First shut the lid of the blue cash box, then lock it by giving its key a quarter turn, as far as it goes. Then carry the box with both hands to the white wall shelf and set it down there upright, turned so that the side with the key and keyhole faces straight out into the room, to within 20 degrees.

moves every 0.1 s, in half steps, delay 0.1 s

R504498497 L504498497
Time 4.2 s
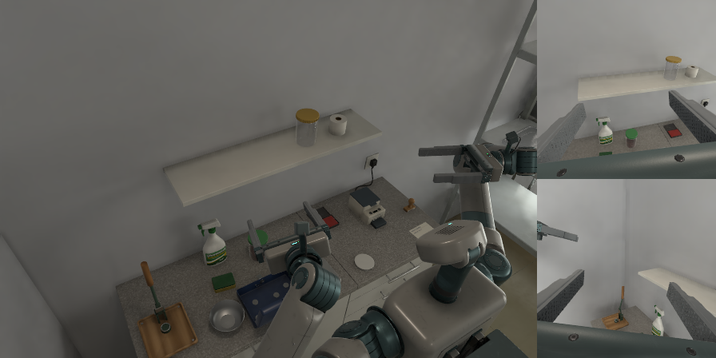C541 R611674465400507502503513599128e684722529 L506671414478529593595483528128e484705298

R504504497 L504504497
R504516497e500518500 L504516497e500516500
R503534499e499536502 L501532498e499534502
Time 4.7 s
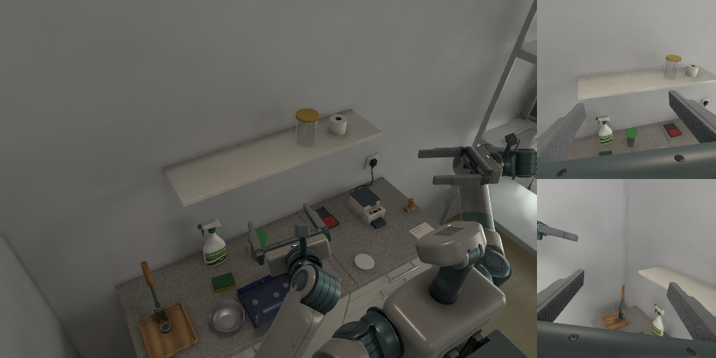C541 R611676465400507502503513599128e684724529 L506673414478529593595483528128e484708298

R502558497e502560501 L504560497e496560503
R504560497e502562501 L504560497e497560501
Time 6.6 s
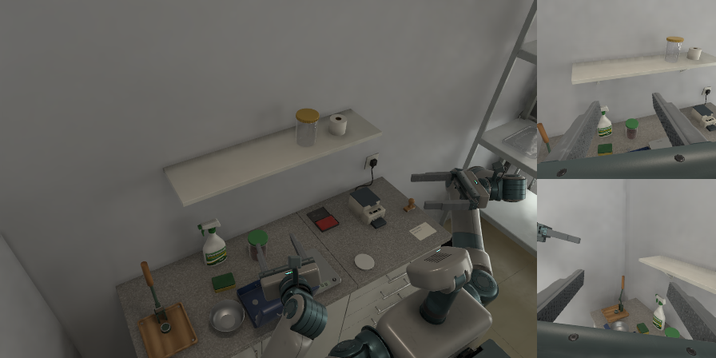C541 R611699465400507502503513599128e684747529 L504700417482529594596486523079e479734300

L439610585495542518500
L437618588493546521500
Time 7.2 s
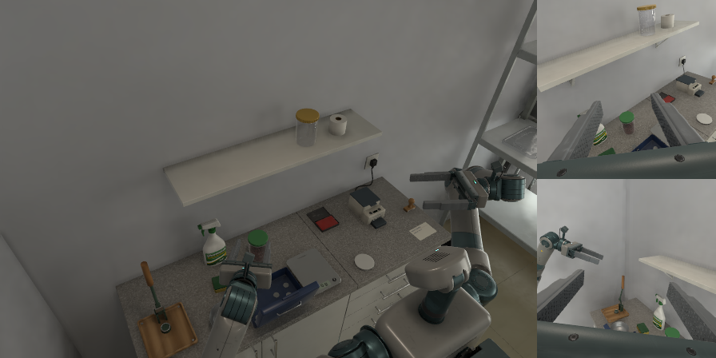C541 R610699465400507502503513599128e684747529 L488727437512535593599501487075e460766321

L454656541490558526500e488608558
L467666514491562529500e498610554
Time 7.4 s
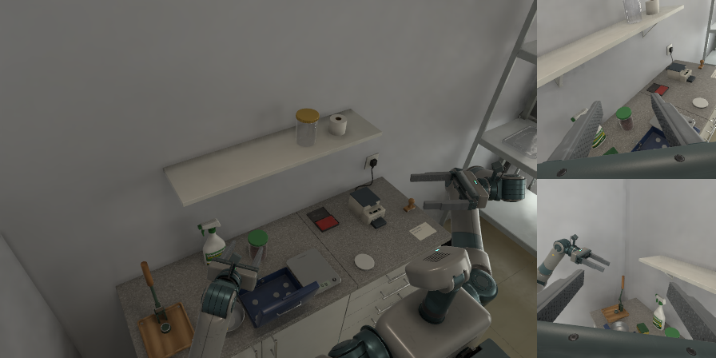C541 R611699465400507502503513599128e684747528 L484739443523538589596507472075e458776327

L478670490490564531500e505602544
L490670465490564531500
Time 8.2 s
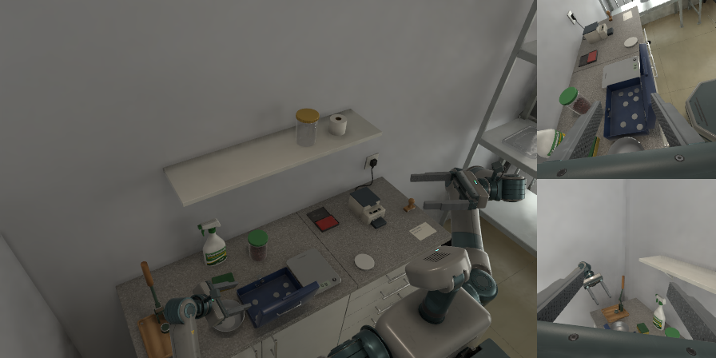C541 R610699465400507502503513599128e684746528 L479795435560559553549525417075e462808337

L531620494493530517500e506510497
L525590500496520511500
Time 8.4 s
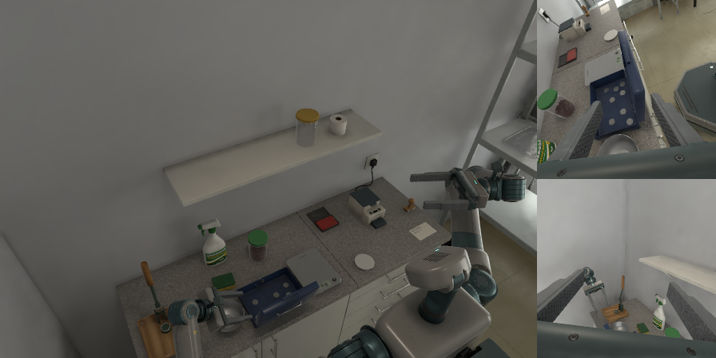C541 R610699465400507502503513599128e684747528 L482808434563564544537526411075e463810336

L520560502498514508500
L511534501
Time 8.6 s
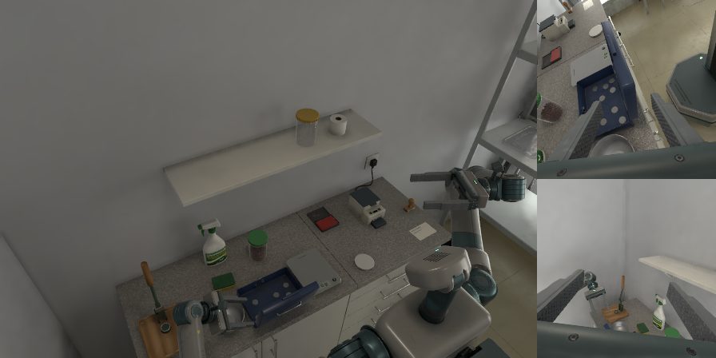C541 R610699465400507502503513599128e684746528 L484817434564567539529526408075e464811336

hold
L503502499499500502500
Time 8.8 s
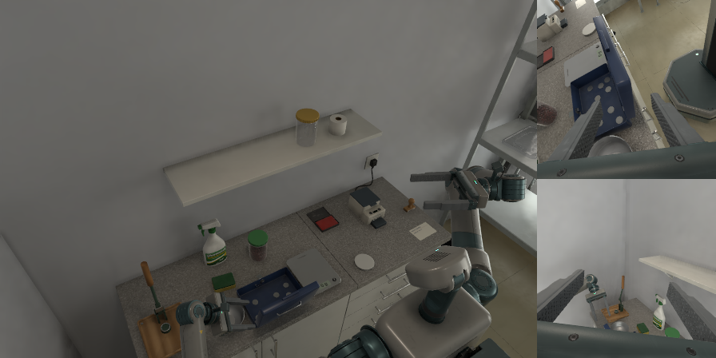C541 R610699465400507502503513599128e684746528 L485820434564568537526526407075e465813337

hold
hold
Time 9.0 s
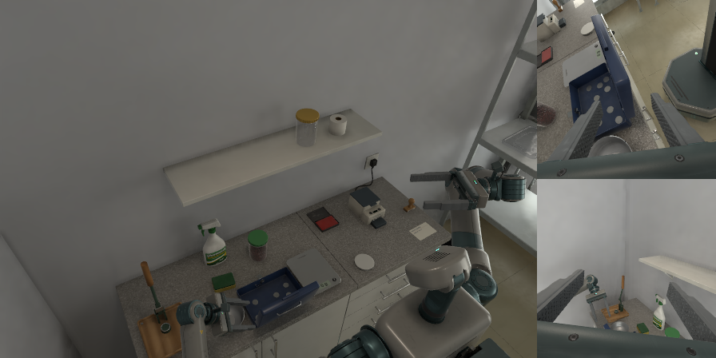C541 R610699465400507502503513599128e684746528 L485821434564568536526526407075e465813337

L503498499
hold
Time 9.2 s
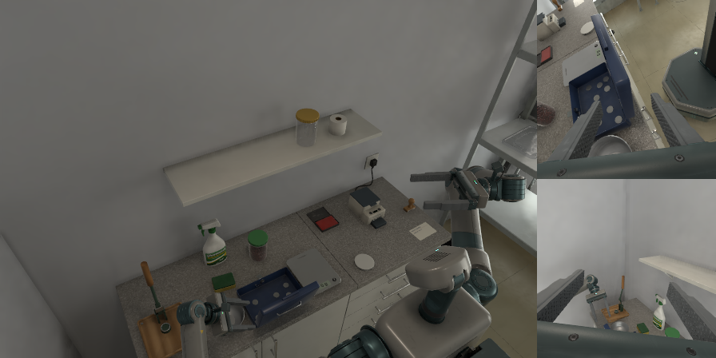C541 R611699465400507502503513599128e684746528 L485821434563568536526525407075e465813337

hold
L504496497
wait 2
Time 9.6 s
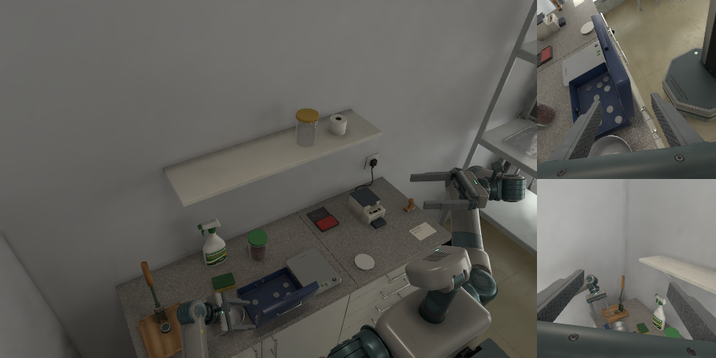C541 R610699465400507502503513599128e684746528 L485821434563568536526525407075e465813337

L504498497
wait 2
R497506505501500498460 L511508504
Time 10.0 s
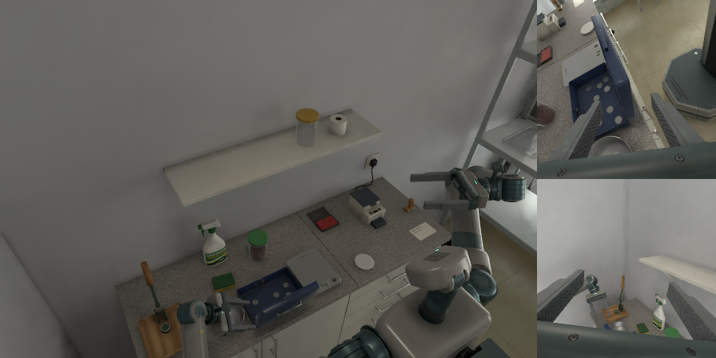C541 R610699465400507502503513599128e684746528 L485821434563568536526525407075e465813337

R492516514502500497460 L520518509
R484530525501500494460 L536536518
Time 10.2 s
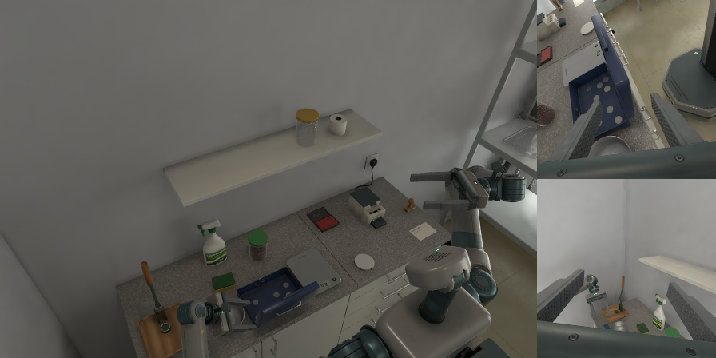C541 R610699465400508502503513599104e684748529 L486821434563568536526525407075e465813337

R475544536502500492460 L548548525498500499483
R466558549503500490460 L553554536493494496500
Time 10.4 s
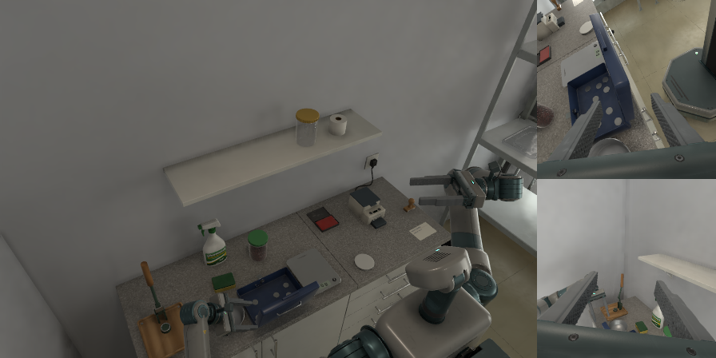C541 R609701467400509502503512599079e683749529 L488824436563568536526525407075e465814337

R457570561505500487460 L548552550486486492500
R452578569504500484461e467598514 L523530566472470484500
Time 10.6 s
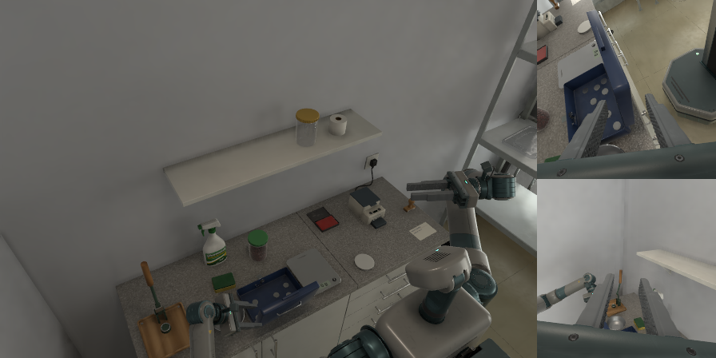C541 R606705471401511502504511599039e682755530 L492828438564568536527524407058e467818339

R447584574505500482500 L498510574458454477500
R446586575505500482500 L480496573449444472500
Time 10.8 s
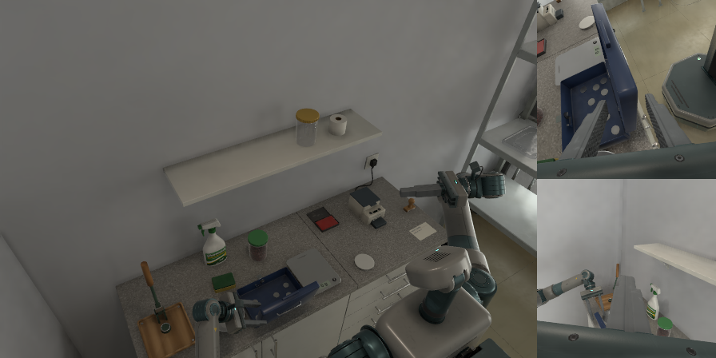C541 R602712476401516502504510599000e680762531 L495832443564568535533517407058e467820343

R446588575505500482500 L478496568446438470510
R449586575505500482500 L482498561444438469500
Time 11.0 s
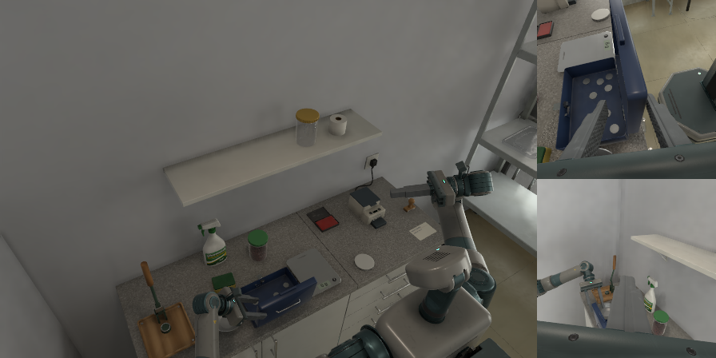C541 R597719483402521502504508600000e677771532 L493832449564568535548500412058e465819349

R449586575505500482500 L488500558444438469500
R448588572505500482500 L488506562444438469500
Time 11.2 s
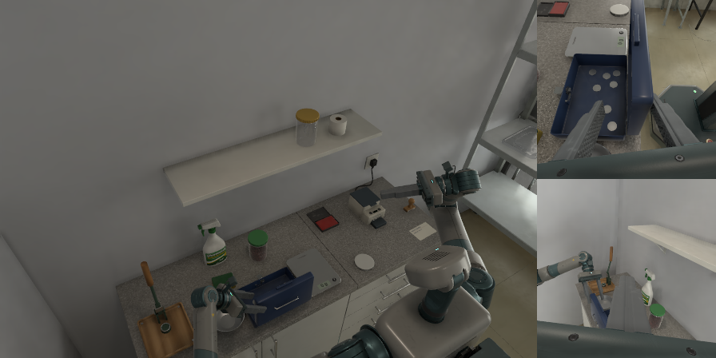C541 R591728491404527502504506600000e675782531 L491832456564568535564477427068e463818356

R447590571505500482500 L485514567444438469500
R446592568505502482500 L477528574443438471500e502510574
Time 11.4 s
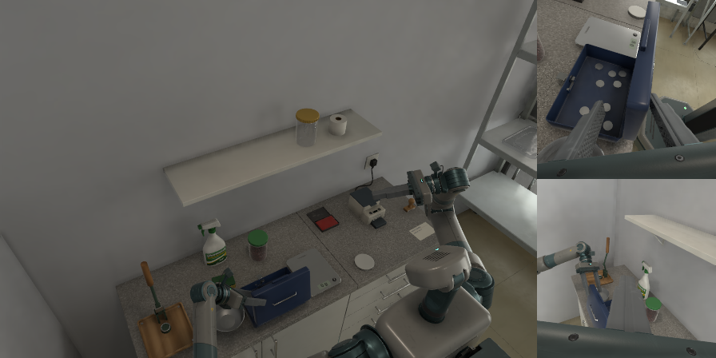C541 R588733496405530502504505600000e674785531 L491832460564568535571464439068e463818359

R444594563505502482500 L469540576445440472500
R444598556505502482500e477564485 L466548573448444473500
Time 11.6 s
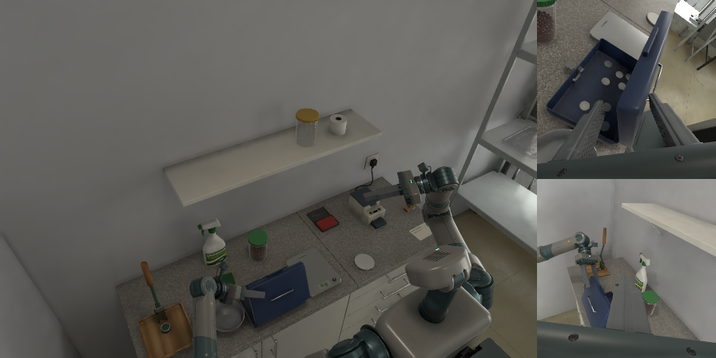C541 R583741502406535502504503600000e673791529 L489834466564568535576449460068e463818364

R443600548506500481500e474560485 L467554564455450475500
R442602539506500481500 L472552551462456479500
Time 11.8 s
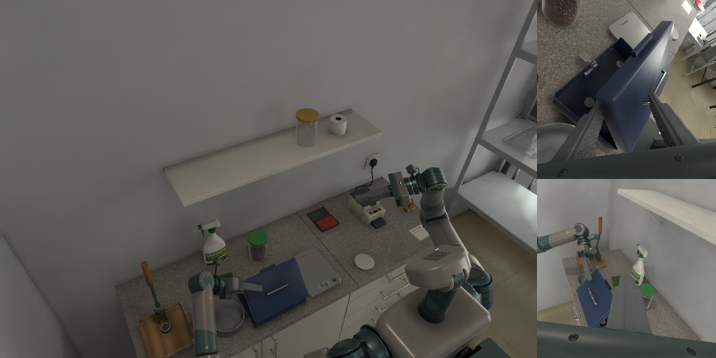C541 R577751508409541503504501600000e670799528 L485840474564568535575436486068e464820373

R441604531506500481500 L477546537468464484500
R440606521506500481500 L481536526473468487500
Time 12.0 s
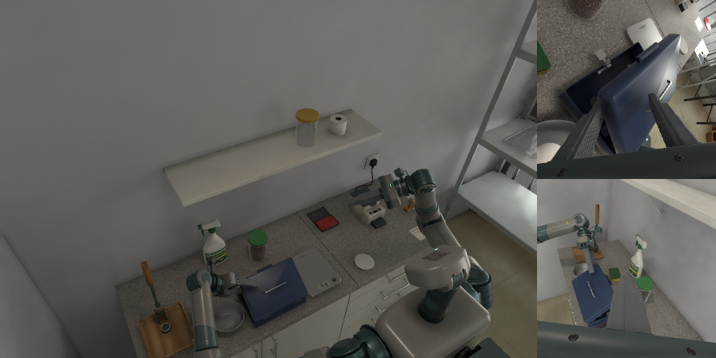C541 R573758511411545504504500600000e669801527 L483843477565568535573431499068e464820375

R441608511507500479500 L486528522476472489500
R443610500507500479500 L488524518477474487500
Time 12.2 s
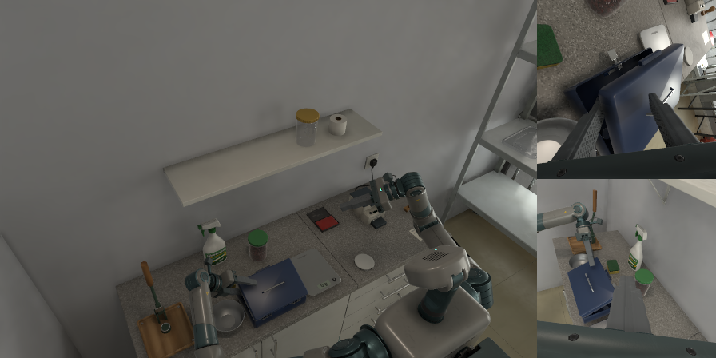C541 R568767513414550504504498600000e667805526 L481847480564568535569429512068e465821378

R442610488506500481500 L491520516479476488500
R444610478506500481500e454546479 L491516509484482491500
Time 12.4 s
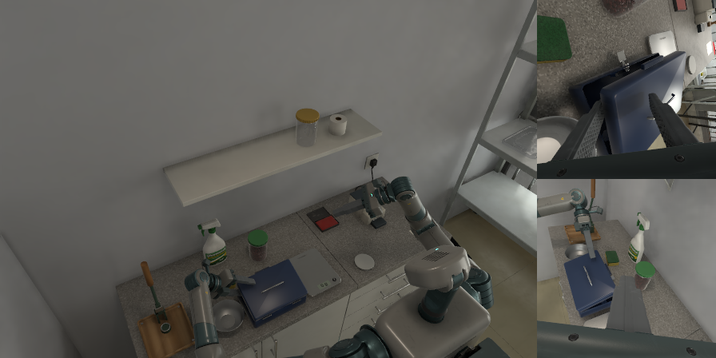C541 R562776513417555505503496600000e664808525 L480850482564568535565427522068e465821379

R445608467506500481500e451546477 L492512502490488497500
R448604457506500481500e446544477 L492508498
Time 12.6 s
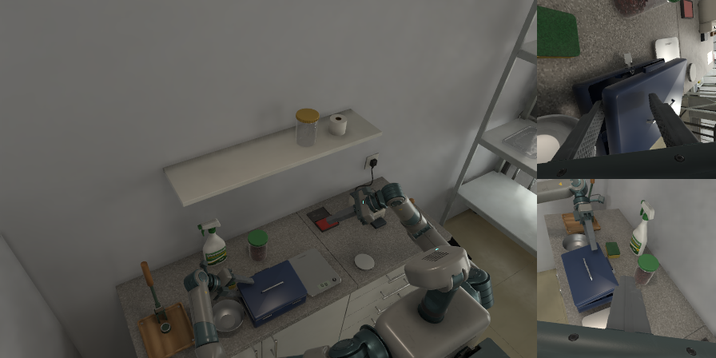C541 R556788512421561506503493600000e658814522 L479852483564568536560427531068e465821380

R451600448505500482500 L491506495498498499500
R454598440507500483500 L489504491
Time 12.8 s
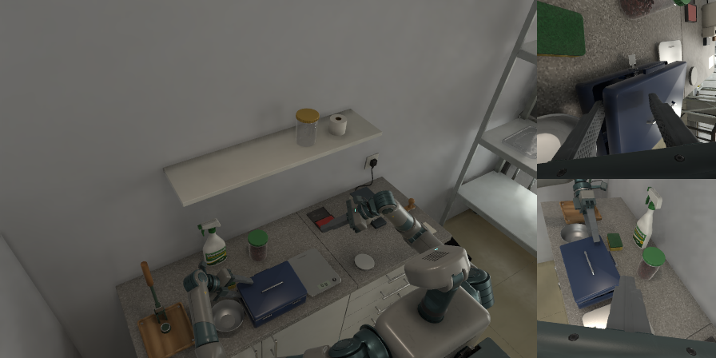C541 R552795509424564507502492600000e656816521 L478853483564568536560427533068e465821380

R455596433504500484500 L485500489
R456590427504500484500 L473486487
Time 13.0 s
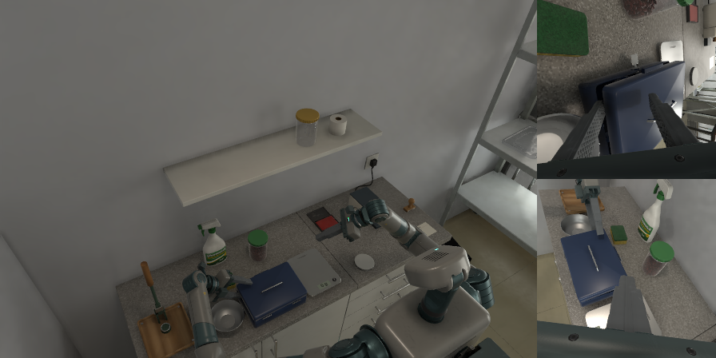C541 R547805503428569508502490599000e650821518 L477854482564568536559427533068e465821380

R459588422504500484500 L459470491502498501500
R463586418505500487500 L446462518503496502500
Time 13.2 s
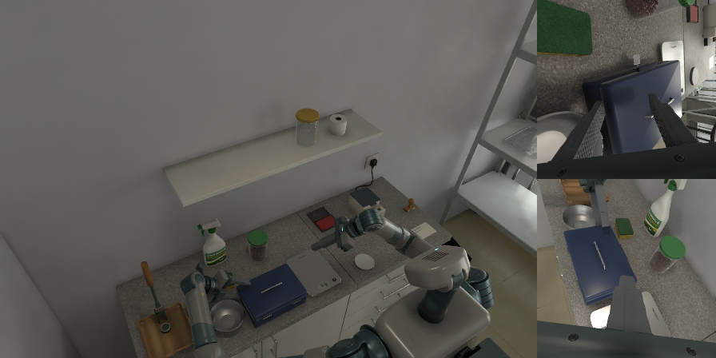C541 R544811499430571509501489599000e647822517 L475853482564568536559427533068e465821380

R463584415505500487500e448516478 L441460552504494505466
R464582416503500486500e448512478 L450466582504494505500
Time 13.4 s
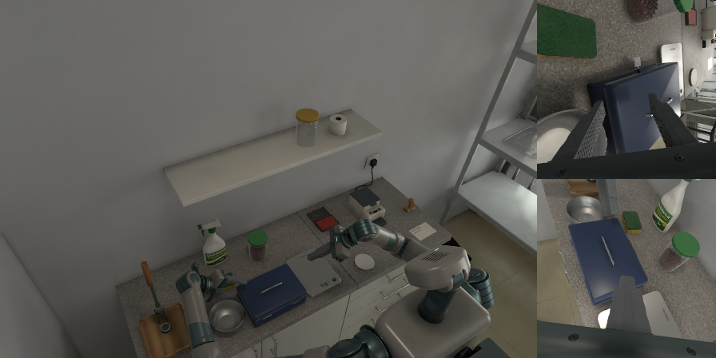C541 R541819492433574510501487599000e642825514 L471850482564568537559426533068e464819381

R464582416503498486500e446496486 L467476592502496505500
R464582416503498486500e444498482 L504500580497500505500
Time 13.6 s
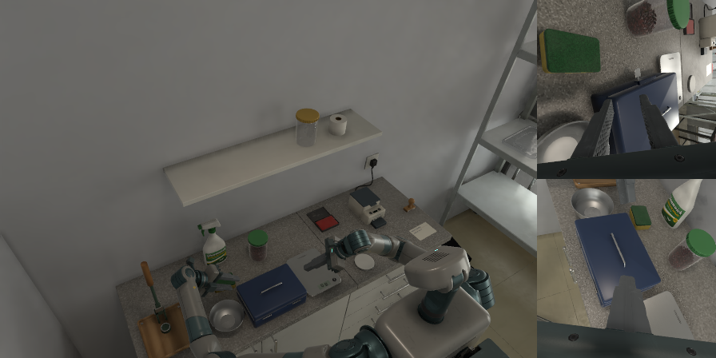C541 R537826485436576511500486599000e637826512 L465847488562568539559426533034e464816388

R464582413505498487500e439488486 L541522562491504504500
R464580416503500486500e436488483 L569538548488508505500
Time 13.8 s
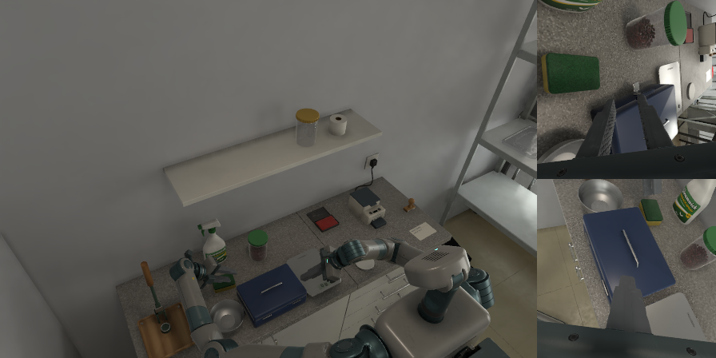C541 R534833478440579512499485599000e633826511 L464846495562568539560427533034e465813396

R466576417502500488500e436496476 L580544542486510504500
R469568428501500489500e442488481 L575542537488510505500
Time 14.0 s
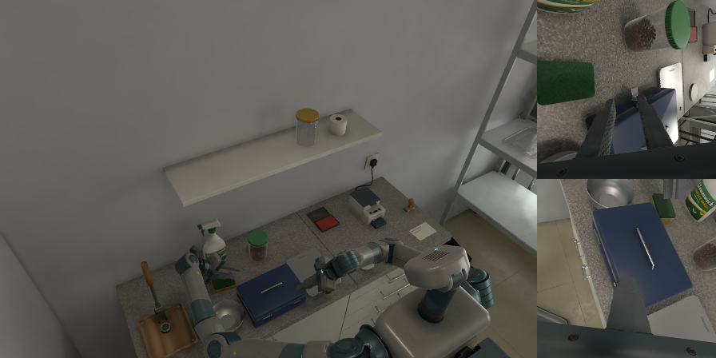C541 R531840471443581513499483599000e627825509 L469849500562570535561429535034e467814401

R475558438503498490500e449488485 L568538534489508503500
R481542455 L554530526492506502500
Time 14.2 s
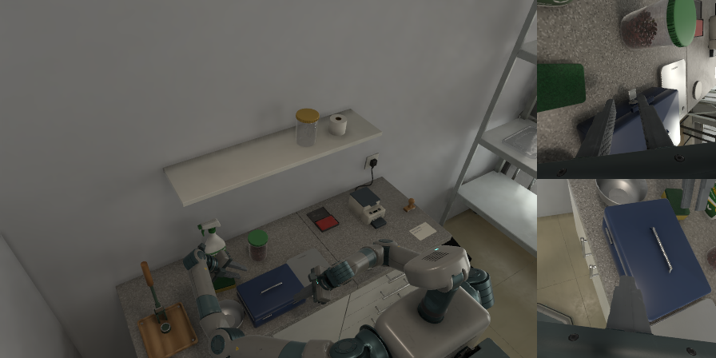C541 R528846465446583514498483599000e622825507 L475853503562572531563431535034e469815406

R489530466501498494500 L542522519493504501500
R496516479 L525512509
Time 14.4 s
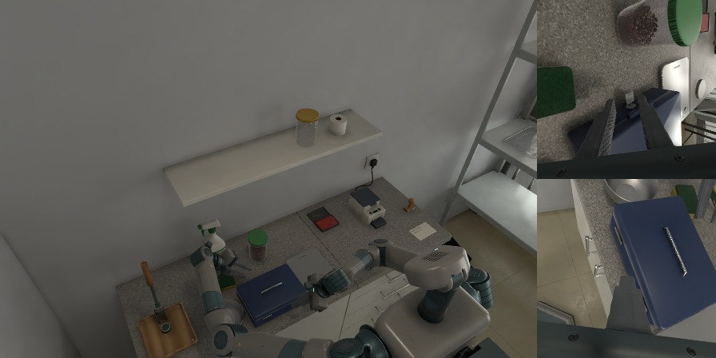C541 R526850461448584514497482598000e618824506 L480856506562573527564432536034e471816409

L516504504497502501500
R502500497500500500500
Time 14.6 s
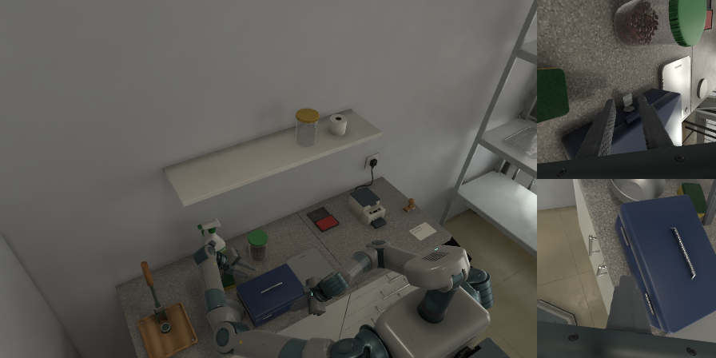C541 R525853458449585514497482598000e616824504 L483858507563574525564433537034e473816411

hold
hold
